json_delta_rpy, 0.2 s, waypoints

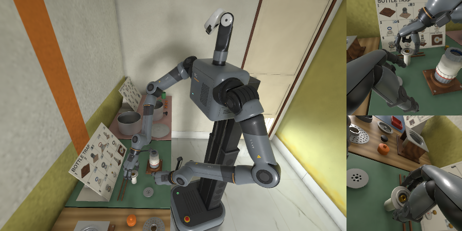R 520 5 85, 0 0 -100, 71 70 0, 55, tips 16 9 124, 27 81 125, 6 81 125, -13 41 66. L 364 98 128, -11 -56 -82, -99 17 1, 58, tips 16 4 124, 28 -97 125, 6 -44 75, -13 -40 66. Base. Camera 501 663 930, -28 -79 -54, -95 30 4

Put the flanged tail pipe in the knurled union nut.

{"right": {"position": {"x": -9.5, "y": -5.3, "z": 50.2}, "rotation": {"roll": -0.2, "pitch": 0.4, "yaw": 0.0}, "grip": 0.40, "thumb": {"thumb_x": 1.2, "thumb_y": 17.6, "thumb_z": -2.1}, "index": {"index_x": -1.0, "index_y": -9.2, "index_z": -1.1}, "middle": {"middle_x": 0.0, "middle_y": -9.2, "middle_z": -2.2}, "ring": {"ring_x": -0.1, "ring_y": 0.1, "ring_z": -6.4}}, "left": {"position": {"x": 0.0, "y": -0.9, "z": -0.6}, "rotation": {"roll": -0.3, "pitch": 0.1, "yaw": 0.2}, "thumb": {"thumb_x": 0.1, "thumb_y": -0.1, "thumb_z": 0.0}, "index": {"index_x": -0.4, "index_y": 0.0, "index_z": 0.0}, "middle": {"middle_x": 0.0, "middle_y": -0.2, "middle_z": -0.1}, "ring": {"ring_x": -0.1, "ring_y": -0.2, "ring_z": 0.6}}, "base": {"forward": 0.0, "left": -0.2, "turn_left": 0.1}}
